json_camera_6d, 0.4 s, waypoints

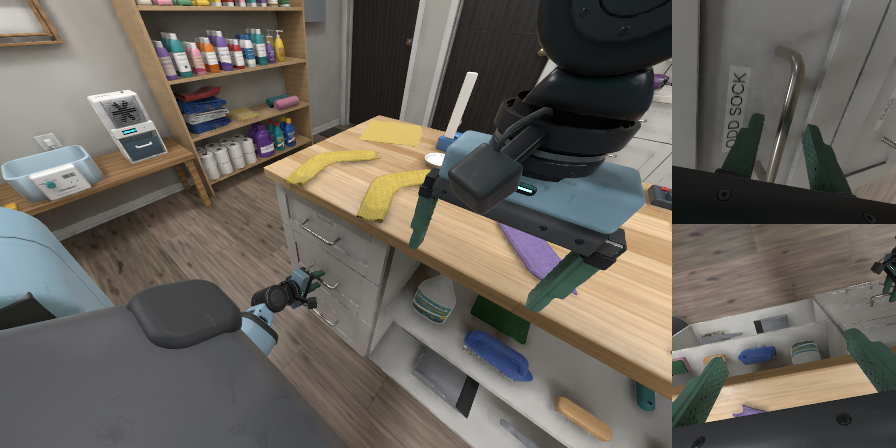R 143 42 248, 0 74 67, -77 -43 48, 110. L -58 184 790, 56 -8 83, -33 90 30, 37. Base. Head 40 42. Camera 1179, 0 -74 -67
{"right": {"position": [0.143, 0.042, 0.248], "rotation": [-0.642, 0.514, -0.569, -0.767, -0.430, 0.477], "gripper": 0.110}, "left": {"position": [-0.058, 0.184, 0.790], "rotation": [0.763, 0.438, -0.475, -0.325, 0.896, 0.303], "gripper": 0.037}, "base": [0.000, 0.000, 0.000], "head": [0.697, 0.734]}

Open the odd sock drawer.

{"right": {"position": [0.143, 0.042, 0.248], "rotation": [-0.642, 0.514, -0.569, -0.767, -0.430, 0.477], "gripper": 0.110}, "left": {"position": [-0.058, 0.184, 0.790], "rotation": [0.763, 0.438, -0.476, -0.326, 0.896, 0.302], "gripper": 0.000}, "base": [0.000, 0.000, 0.000], "head": [0.696, 0.734]}
